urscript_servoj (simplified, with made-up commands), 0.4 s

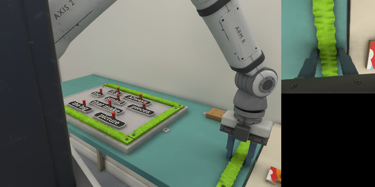R joints 115 44 99 0 37 -40, -174 -507 814, 0 0 -100, -97 -26 0, 39. Torso joints 482. Base. Camera -386 -16 1183, 75 -55 -36, -59 -81 0
servoj([2.0033, 0.7755, 1.7229, 0.0051, 0.6459, -0.6956])
rq_move(164)
set_torso([0.482])
set_base([0.000, 0.000, 0.0000])

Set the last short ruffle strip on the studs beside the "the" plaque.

servoj([2.0039, 0.7742, 1.7252, 0.0080, 0.6406, -0.6988])
rq_move(199)
set_base([0.000, 0.000, 0.0005])
